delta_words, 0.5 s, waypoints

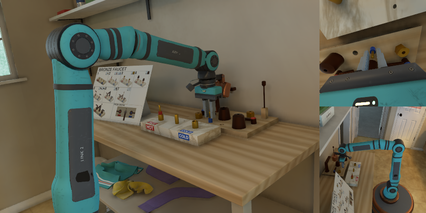R 174 330 1123, 0 100 0, -63 0 78, 22. Base. Camera 382, -3 23 97, 99 11 0

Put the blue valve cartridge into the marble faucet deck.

R up 9 close 22 B500500500
